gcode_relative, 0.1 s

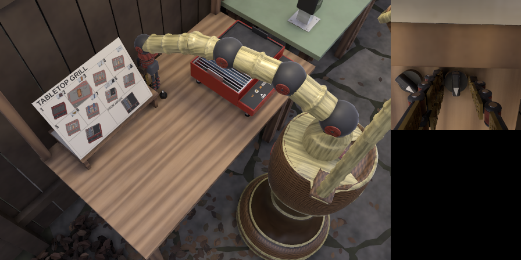R 854 -47 831, 0 0 -100, 99 -17 0, 40. Base. Camera 184 794 2218, 23 -44 -87, -89 -45 0

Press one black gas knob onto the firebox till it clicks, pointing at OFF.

G91 G1 X0.3 Y0.0 Z-0.4
